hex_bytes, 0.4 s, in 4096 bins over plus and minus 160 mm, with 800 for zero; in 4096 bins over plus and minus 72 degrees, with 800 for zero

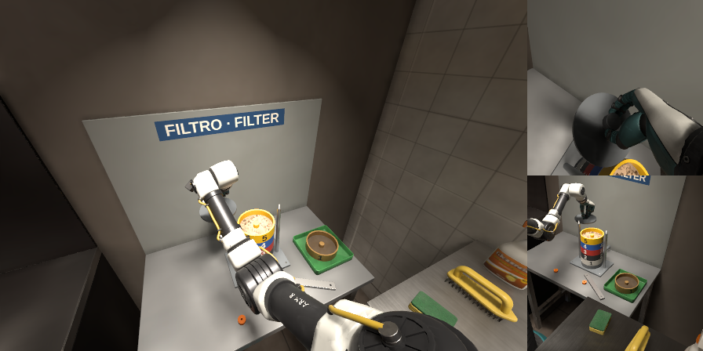R -178 506 604, 0 100 0, -44 0 90, 26, tips 15 25 124, 25 67 125, 7 66 125, -10 43 56, -22 42 51. Base. Camera 790, 0 52 85, 100 0 0

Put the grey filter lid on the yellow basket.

4926D561E8038027EEE27800800800800800800800800800800800800800800800800800800
